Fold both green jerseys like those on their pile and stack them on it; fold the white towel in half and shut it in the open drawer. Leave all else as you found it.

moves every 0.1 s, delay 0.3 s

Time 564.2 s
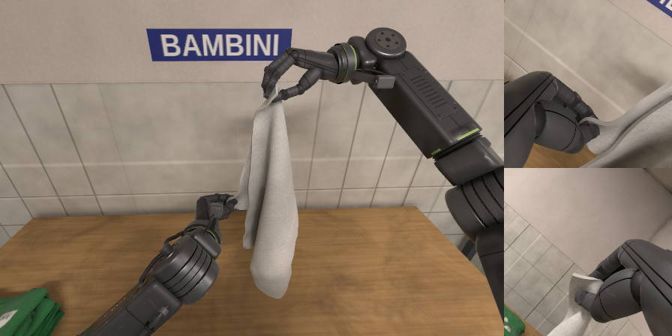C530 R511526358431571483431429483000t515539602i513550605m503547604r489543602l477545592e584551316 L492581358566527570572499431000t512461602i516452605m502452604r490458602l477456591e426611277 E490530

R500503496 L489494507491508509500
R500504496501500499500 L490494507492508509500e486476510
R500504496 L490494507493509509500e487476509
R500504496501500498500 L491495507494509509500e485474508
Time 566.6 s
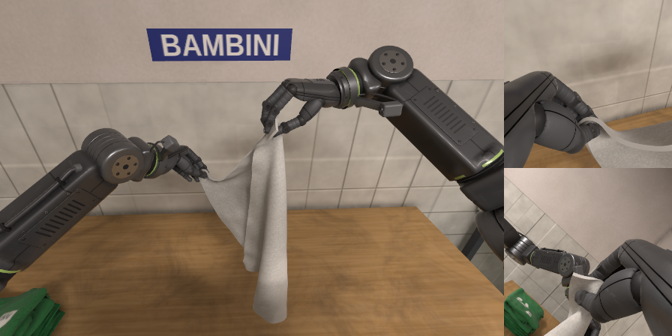C530 R511537346439578485424438481000t515539602i513550605m503547604r489543602l477545592e595556311 L474571371561577517508515401000t513461602i516452605m502453604r490458602l477456591e407575286 E490530

Lr500501500
R499500497500500500500 Lm501508497
Li496518492l500501500
hold
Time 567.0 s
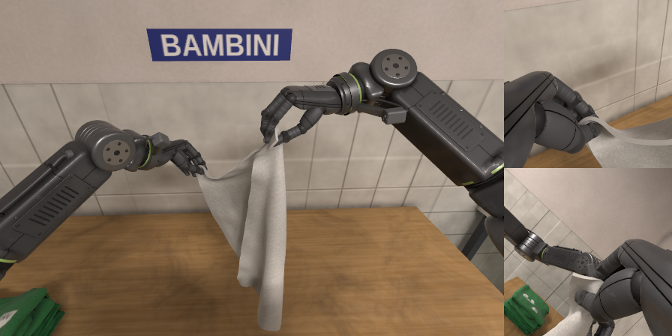C530 R511539343441580486423440481000t515539602i513550605m503547604r489543602l477545592e597557310 L473570371558580512495519402000t514461602i519452606m503453604r490458602l477456591e407573287 E490530

Lt502476486
hold
Lt503476486
R499498498 Li497519491
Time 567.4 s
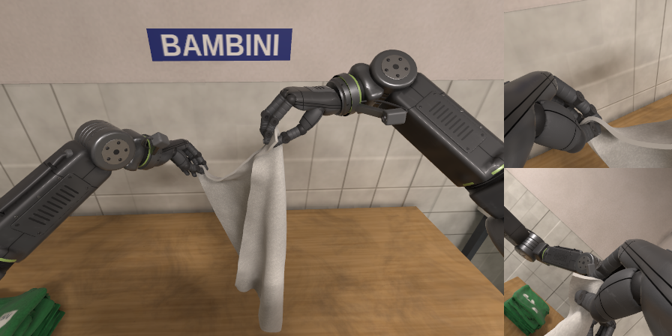C530 R511539343441580486423439481000t515539602i513550605m503547604r489543602l477545592e597557310 L473570371558580512495519402000t514461602i519453606m503455604r490458602l477457591e407573287 E490530

hold
Lr500501500
hold
Lm501507497
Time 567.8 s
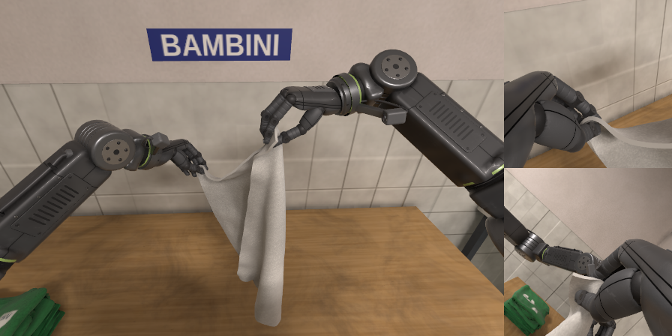C530 R511539343441580486423439481000t515539602i513550605m503547604r489543602l477545592e597557310 L473570371558580512495519402000t515461602i520453606m503455604r490458602l477457591e407573287 E490530

hold
hold
hold
R499502494500501499500e503497498 L499497499500504502500
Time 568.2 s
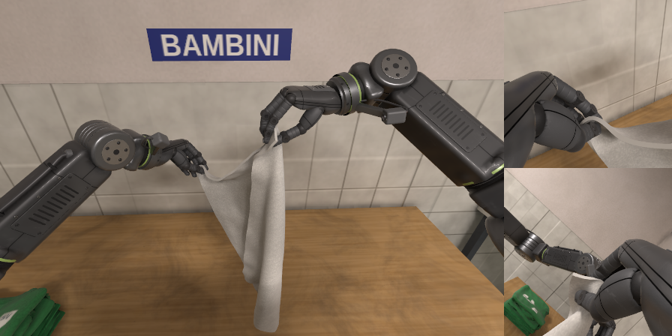C530 R511539343441580486423439481000t515539602i513550605m503547604r489543602l477545592e597557310 L473570371558580512495519402000t515461602i520453606m503455604r490459602l477457591e407573287 E490530

R499504490500501498500 L498495500501509503500
R499506487500501498500 L499494500502512504500
R499507486500501498500 L499494499503512505500
R498507486501500498500 L500494499504512505500
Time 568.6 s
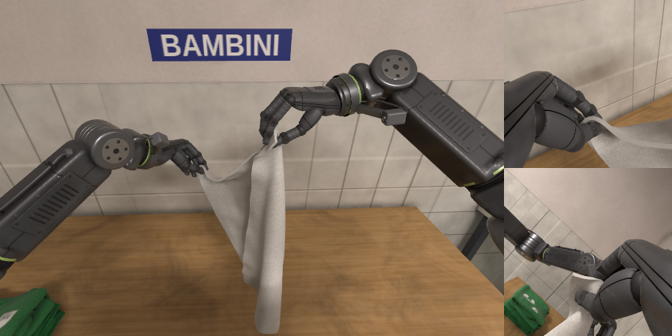C530 R511540342442580487422440482000t515539602i513550605m503547604r489543602l477545592e598557309 L473570372557581510490519402000t515461602i520453606m503455604r490459602l477457591e408573287 E490530

R497506486501500497500 L500494498505511505500
R496506486501500497500 L500494498505512504500
R495506486500500497500 L500494497505512504500
R495507485500500497500 L500495497506512503500
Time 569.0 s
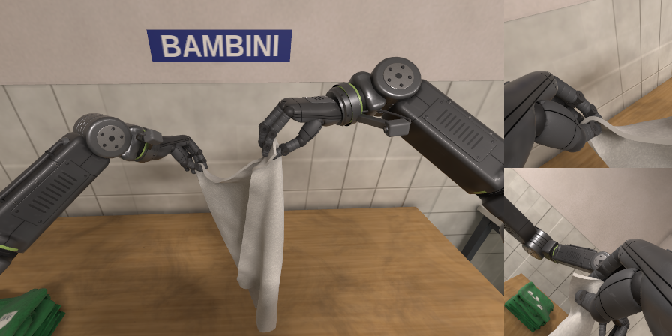C530 R510543337444582488420442482000t515539602i513550605m503547604r489543602l477545592e601558307 L473568372554584505475522406000t515461602i520453606m503455604r490459602l477457591e409571289 E490530

R494507485501500497500 L501495497506512503500
R494508485501500497500 L501495497507512503500
R493508484501500497500 L501495497507512503500
R493508484500500497500 L501495496507512503500
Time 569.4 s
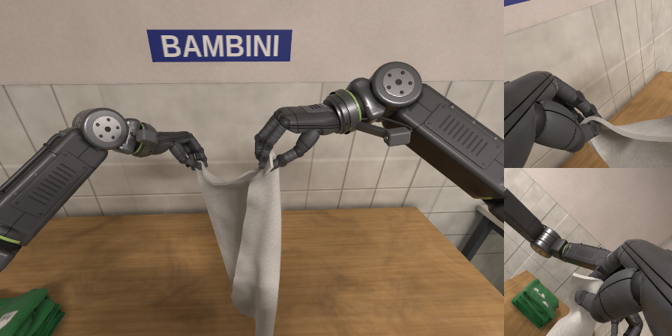C530 R509545333447584488418445482000t515539602i513550605m503547604r489543602l477545592e602558306 L473567371551586503461527412000t515461602i520453606m503455604r490459602l477457591e411570290 E490530

R492507484500500497500 L501495496507512503500
R492507485501501496500 L501496496507512502500
R492507485 L502496496507512502500
R492508485501500497500 L501497496507512502500
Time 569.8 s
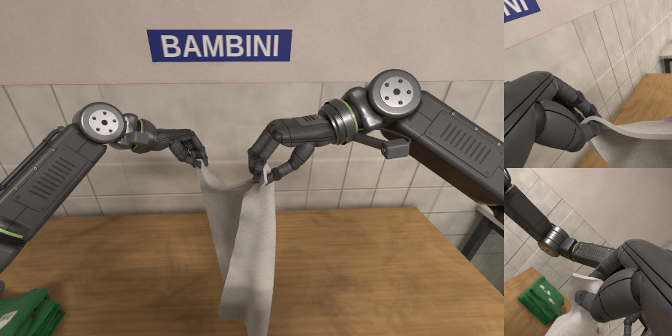C530 R507549328450586489416448482000t515539602i513550605m503547604r489543602l477545592e603558306 L473565371548588503447532421000t515461602i520453606m503455604r490459602l477457591e412570291 E490530

R492508485500500497500e501497499 L502497495507512503500
R491508485500500497500 L502497495507512503500
R491508485501500497500 L502497496507511503500
R491508485501501497500 L502496495507511503500e504491504
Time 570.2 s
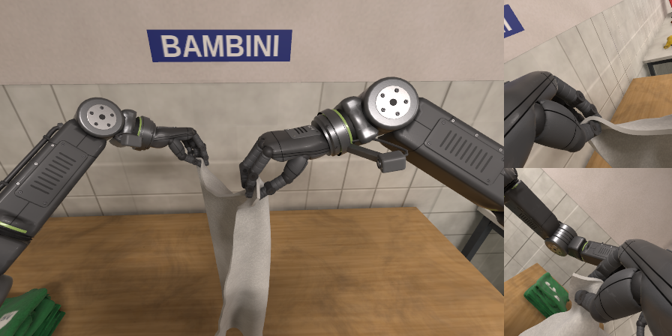C530 R504551323453588490414452482000t515539602i513550605m503547604r489543602l477545592e603557305 L474564370546589504435536433000t515461602i520453606m503456604r490459602l477457591e414569292 E490530

R490508485501501497500 L503497495507511504500t502476486e501487502
R490508485500501497500 L503497494507511504500e501487502
R489508485500500497500 L504498494508511504500l500501500e502490502
R488509485501500497500 L505498494508511503500e503491503
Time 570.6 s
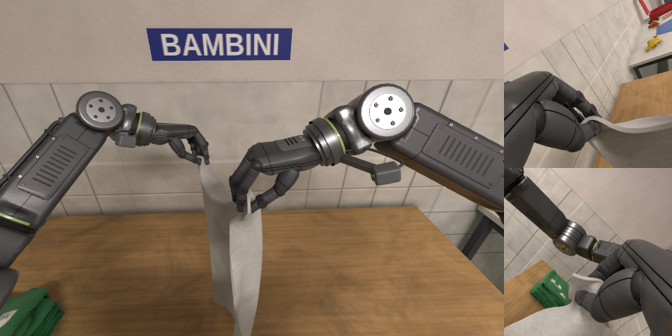C530 R501554319456589491412455482000t515539602i513550605m503547604r489543602l477545592e603555305 L475563369542590505425538446000t515461602i520453606m503456604r490459602l477457591e415567293 E490530

R487509485501500497500 L505498494507511503500e503489503
R487509485501500497500 L506497494507511503500e502488501
R487509485 L506498493507511504500e503490501
R488508486501501498500 L506498493507511504500e506493503
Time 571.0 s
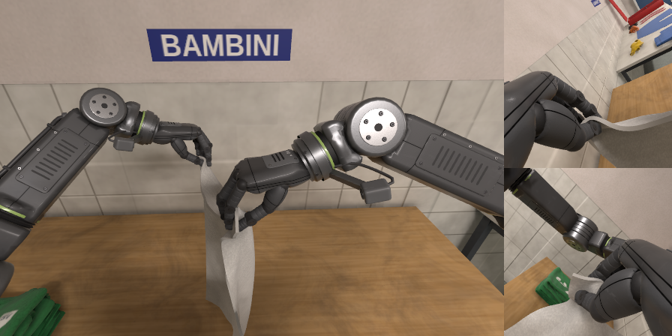C530 R498557315459591492411458482000t515539602i513550605m503547604r489543602l477545592e602555306 L476563368540591508418539458000t515461602i520453606m503456604r490459602l477458591e416564294 E490530

R489508487500501498500 L505499493507510503500e504493503
R491506489500501498500 L504499494506508502500t502476486e503494503
R492504491500500498500 L503498495504506501500e502494502
hold
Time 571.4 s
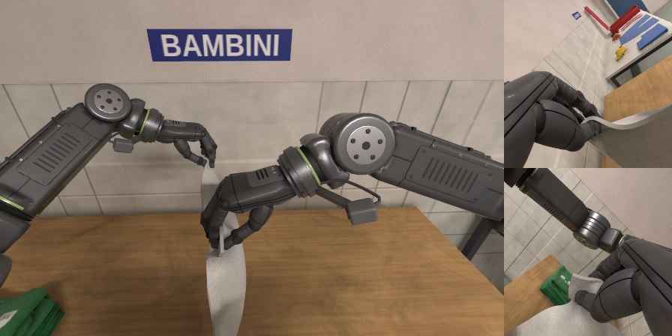C530 R493561310462592493410461482000t515538602i513550605m503547603r489543602l477545592e600553308 L479562366536593511411538474000t515461602i520453606m503456604r490459602l477458591e416560294 E490530

L501499498501502501500
Lt502475485
hold
hold
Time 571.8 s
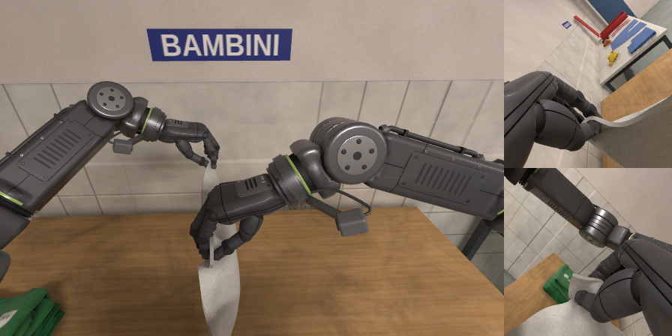C530 R491562308463593493409463483000t515538602i513550605m503547603r489543602l477545592e598552309 L479562365536593512410538480000t515460602i520453606m503456604r490459602l477458591e416559294 E490530

hold
hold
hold
hold
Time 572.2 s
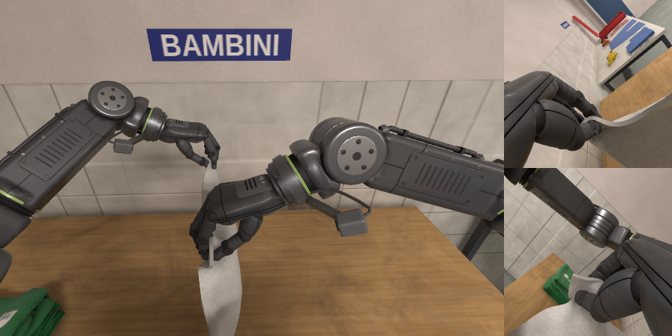C530 R491562308463593493409463482000t515538602i513550605m503547603r489543602l477545592e598552309 L480562365535593512409537481000t515460602i520452606m503456604r490459602l477458591e417559294 E490530

hold
hold
hold
hold
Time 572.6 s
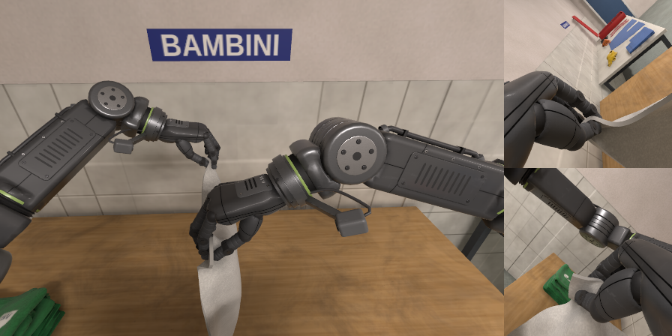C530 R491562308463593493409463482000t515538602i513550605m503547603r489543602l477545592e598552309 L480562365535593512409537481000t515460602i520452606m503456604r490459602l477458591e417559294 E490530

hold
hold
hold
hold
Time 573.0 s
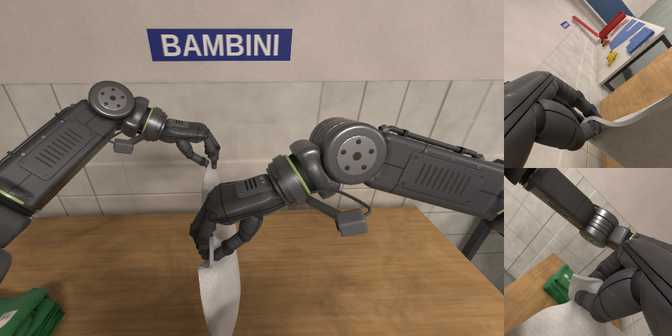C530 R491562308463593493409463482000t515538602i513550605m503547603r489543602l477545592e598552309 L480562365535593512409537481000t515460602i520452606m503456604r490459602l477458591e417559294 E490530

hold
hold
hold
hold
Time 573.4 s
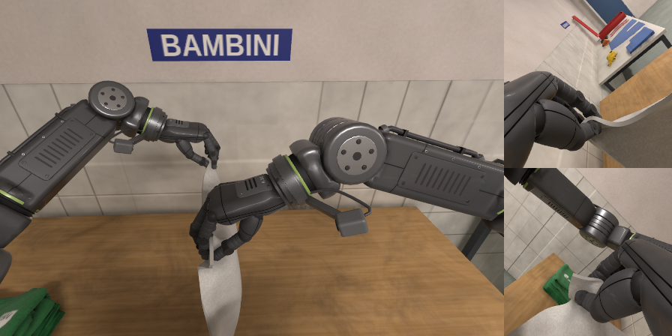C530 R491562308463593493409463482000t515538602i513550605m503547603r489543602l477545592e598552309 L480562365535593512409537481000t515460602i520452606m503456604r490459602l477458591e417559294 E490530

hold
hold
hold
hold
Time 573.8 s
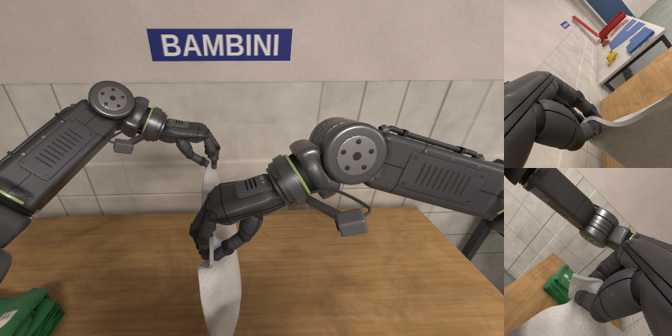C530 R491562308463593493409463482000t515538602i513550605m503547603r489543602l477545592e598552309 L480562365535593512409537481000t515460602i520452606m503456604r490459602l477458591e417559294 E490530

hold
hold
hold
hold
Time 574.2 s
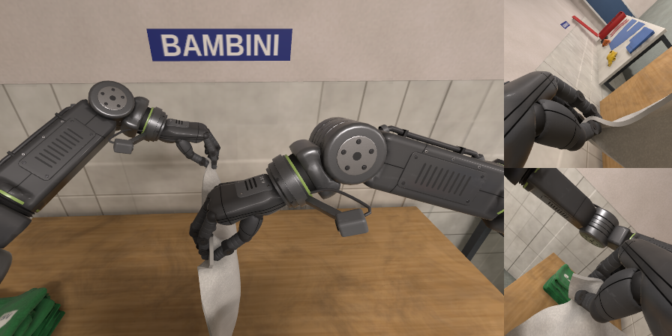C530 R491562308463593493409463482000t515538602i513550605m503547603r489543602l477545592e598552309 L480562365535593512409537481000t515460602i520452606m503456604r490459602l477458591e417559294 E490530

hold
hold
hold
hold
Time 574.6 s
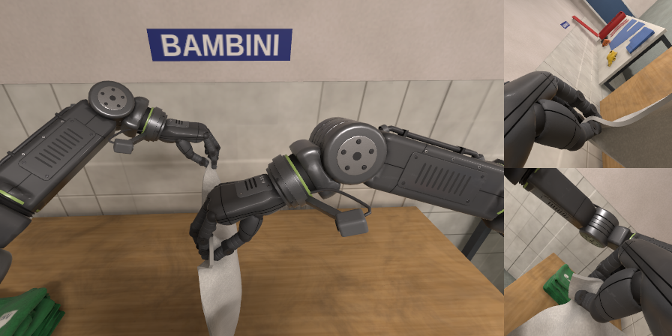C530 R491562308463593493409463482000t515538602i513550605m503547603r489543602l477545592e598552309 L480562365535593512409537481000t515460602i520452606m503456604r490459602l477458591e417559294 E490530

hold
hold
hold
hold
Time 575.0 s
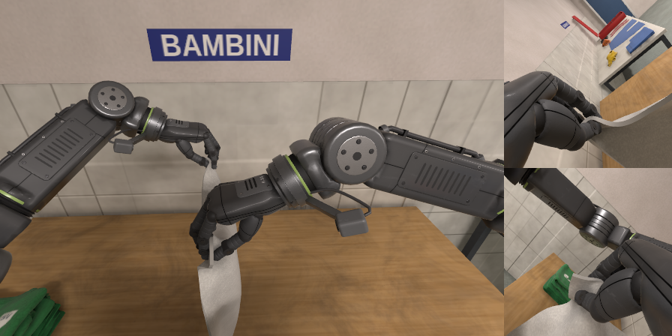C530 R491562308463593493409463482000t515538602i513550605m503547603r489543602l477545592e598552309 L480562365535593512409537481000t515460602i520452606m503456604r490459602l477458591e417559294 E490530

hold
hold
hold
hold
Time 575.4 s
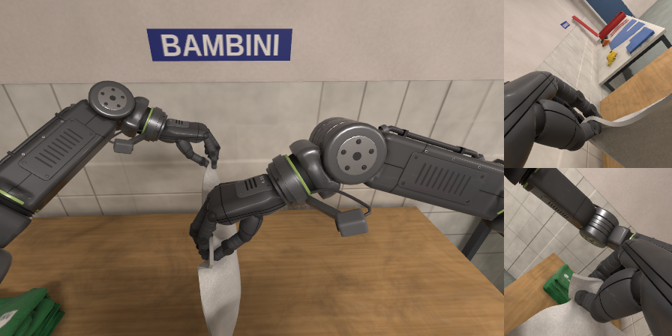C530 R491562308463593493409463482000t515538602i513550605m503547603r489543602l477545592e598552309 L480562365535593512409537481000t515460602i520452606m503456604r490459602l477458591e417559294 E490530

hold
hold
hold
hold
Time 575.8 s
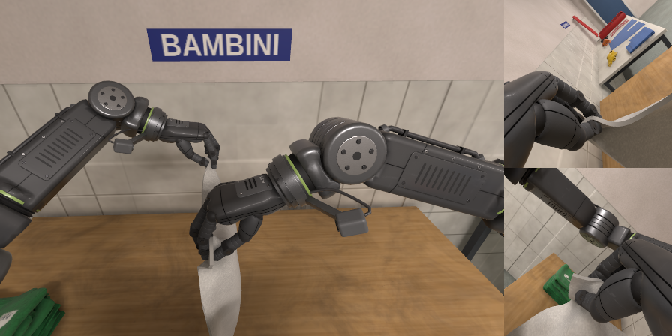C530 R491562308463593493409463482000t515538602i513550605m503547603r489543602l477545592e598552309 L480562365535593512409537481000t515460602i520452606m503456604r490459602l477458591e417559294 E490530

hold
hold
hold
hold
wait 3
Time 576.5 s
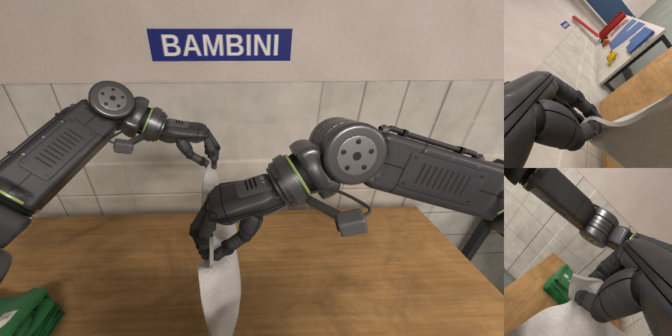C530 R491562308463593493409463482000t515538602i513550605m503547603r489543602l477545592e598552309 L480562365535593512409537481000t515460602i520452606m503456604r490459602l477458591e417559294 E490530

E505510
E515535
E526565
E534585
E534585
E525562
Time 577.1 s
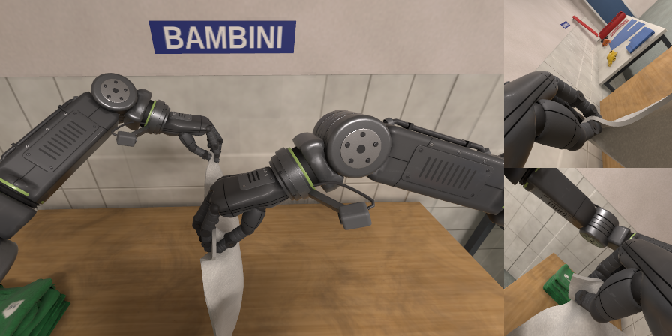C534 R494561308463593494408463486000t515538602i513550605m503547603r489543602l477545592e601551306 L484561366536593511409537484000t515460602i520452606m503456604r490459602l477458591e419557298 E492535

hold
hold
hold
hold
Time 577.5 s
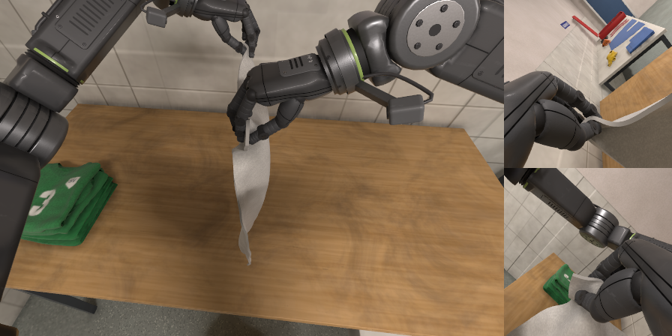C552 R504556312463593499407463498000t515538602i513550605m503547603r489543602l477545592e609546296 L501556371537593506407537496000t515460602i520452606m503456604r490459602l477458591e428553311 E499552

hold
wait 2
B500500498
B500500493
B500500487
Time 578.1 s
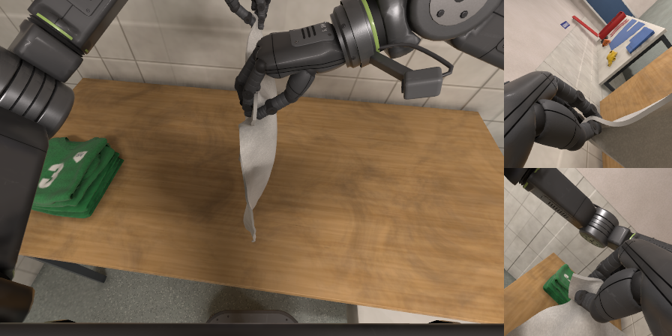C555 R505555313463593500407463499000t515538602i513550605m503547603r489543602l477545592e611545295 L504555371537593506407537498000t515460602i520452606m503456604r490459602l477458591e429552313 E500555

B500500481
B500500474
B500500468
B500499462
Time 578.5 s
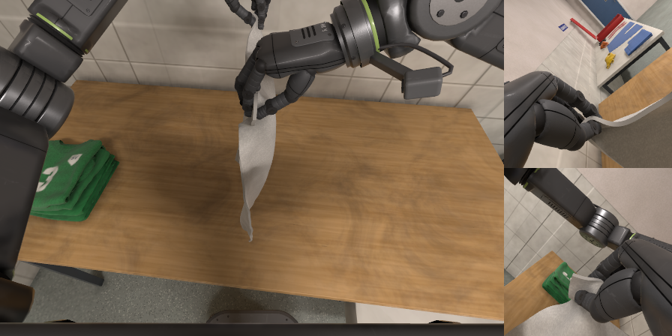C555 R505555313463593500407463499000t515538602i513550605m503547603r489543602l477545592e610545295 L504555371537593506407537498000t515460602i520452606m503456604r490459602l477458591e429552313 E500555

B500499457
B500500452
B500500447
B500500442
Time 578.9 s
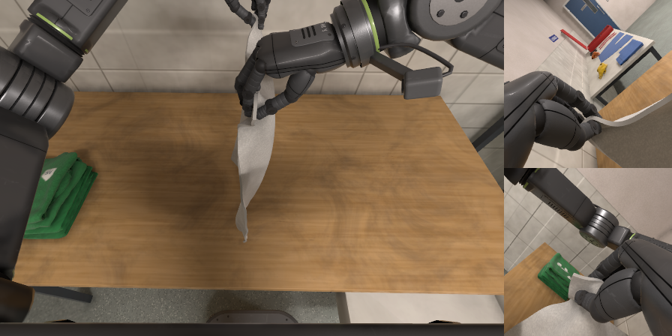C555 R505555313463593500407463499000t515538602i513550605m503547604r489543602l477545592e611545294 L504555371537593506407537498000t515460602i520452606m503456604r490459602l477458591e430552313 E500555

B500499437
B500499433
B500500430
B500500426
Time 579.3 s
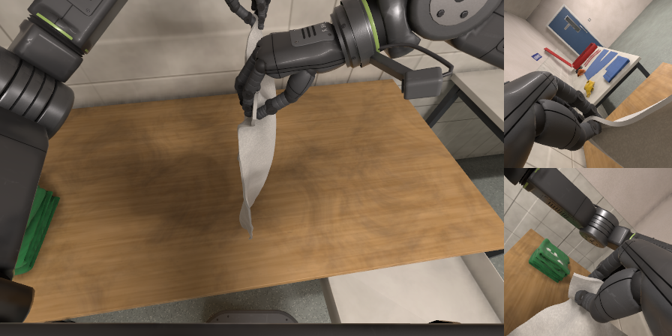C555 R505555313463593500407463499000t515538602i513550605m503547604r489543602l477545592e611545294 L504555371537593506407537498000t516460602i520452606m503456604r490459602l477458591e430552313 E500555

R499500498 B500499423
B500499421
B500500419
B500500418
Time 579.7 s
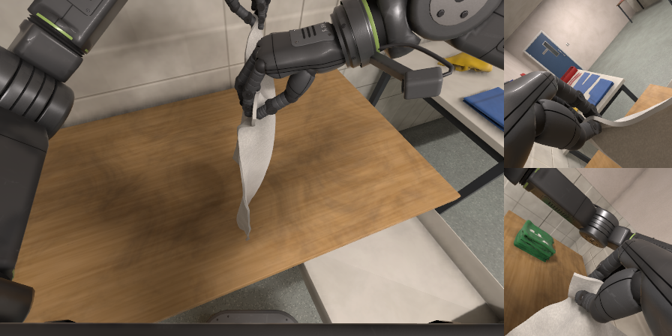C555 R505555313463593500407463499000t515538602i513550605m503547604r489543602l477545592e611545294 L504555371537593506407537498000t516460602i520452606m503456604r490459602l477458591e430552313 E500555

B500499417
B500499416
B500499416
B500499417
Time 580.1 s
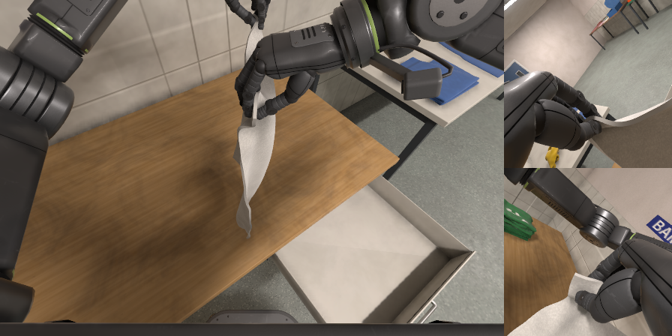C555 R505555313463593500407463499000t514538602i513550605m503547604r489543602l477545592e611545294 L504555371537593506407537498000t516460602i520452606m503457604r490459602l477458591e430552313 E500555

B500500418
B500500419
B500499420
B500499423
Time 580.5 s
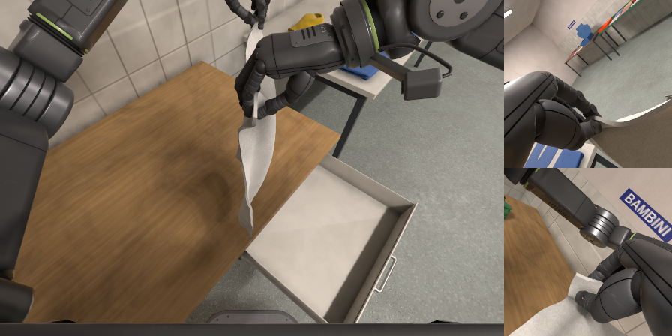C555 R505555313463593499407463499000t514538602i513550605m503547604r489543602l477545592e610545294 L504555371537593506407537498000t516460602i520452606m503457604r490459602l477458591e429552313 E500555

B500500426
B500500429
B500499433
B500499437
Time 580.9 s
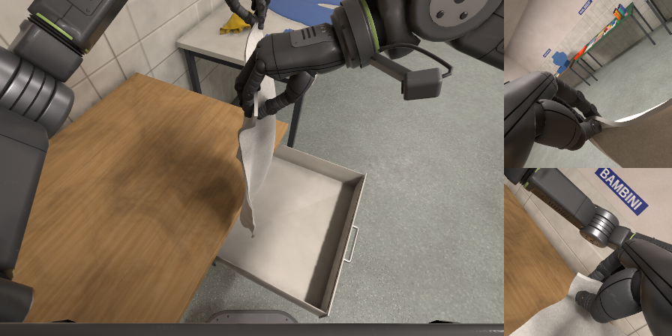C555 R505555313463593500407463499000t514538602i513550605m503548604r489543602l477545592e610545294 L504555371537593506407537498000t516460602i520453606m503457604r490459602l477458591e429552313 E500555

B500500441
B500500445
B500500450
B500500456
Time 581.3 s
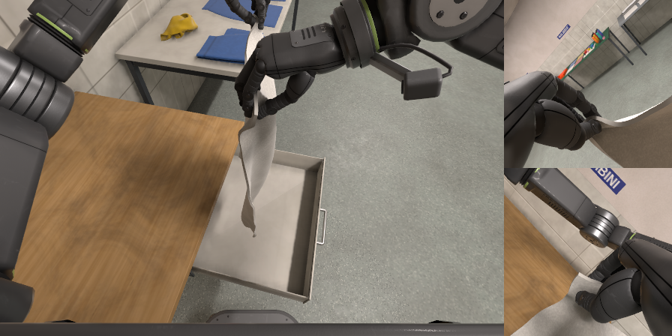C555 R505555313463593500407463499000t514538602i513550605m503548604r489543602l477545592e609545297 L504555371537593506407537498000t516460602i520453606m503457604r490459602l477458591e427552312 E500555

B500500462
B500499467
B500500473
B500500480
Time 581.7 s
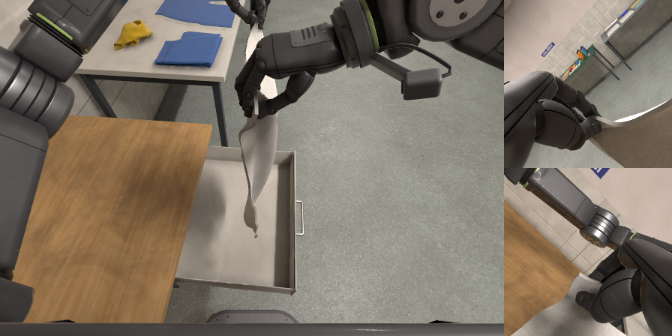C555 R505555313463593500407463499000t514538602i513550606m503548604r489543602l477545592e611545294 L504555371537593506407537498000t516460602i520453606m503457604r490459602l477458591e429552313 E500555

B500500486
B500500492
hold
hold
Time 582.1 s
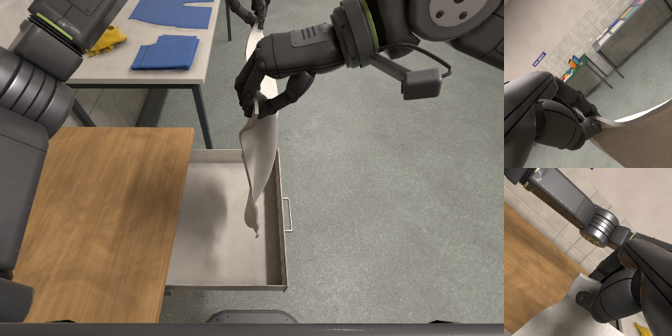C555 R505555313463593500407463499000t514538602i513550606m503548604r489543602l477545592e610545295 L504555371537593506407537498000t516460602i520453606m503457603r490459602l477458591e429552313 E500555

hold
hold
hold
hold
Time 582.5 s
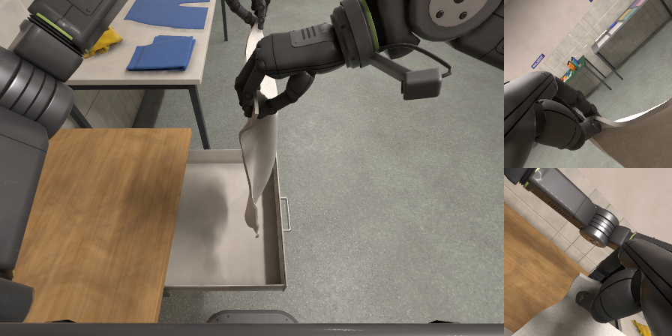C555 R505555313463593500407463499000t514538602i513550605m503548604r489543602l477545592e611545294 L504555371537593506407537498000t516460602i520453606m503457603r490459602l477458591e430552313 E500555

hold
hold
hold
hold
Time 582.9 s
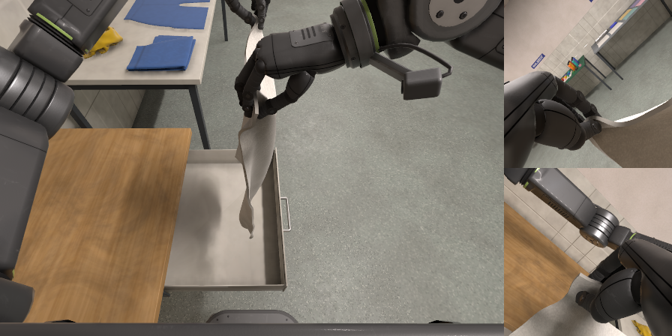C555 R505555313463593500407463499000t514538602i513550605m503548604r489543602l477545592e611545295 L504555371537593506407537498000t516460602i520453606m503457603r490459602l477458591e429552313 E500555

hold
hold
hold
Rl500499500
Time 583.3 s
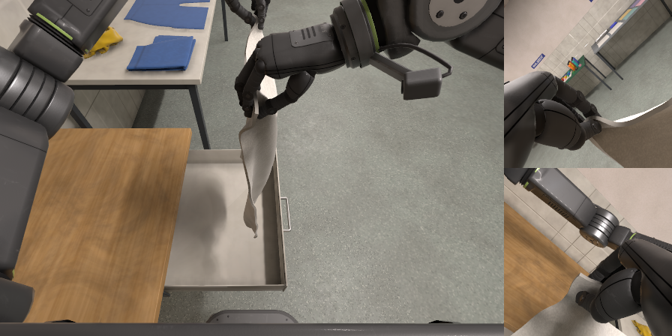C555 R505555313463593500407463499000t514538602i513550605m503548604r489543602l477545592e611545294 L504555371537593506407537498000t516460602i520453606m503457603r490459602l477458591e429552313 E500555

hold
hold
hold
hold
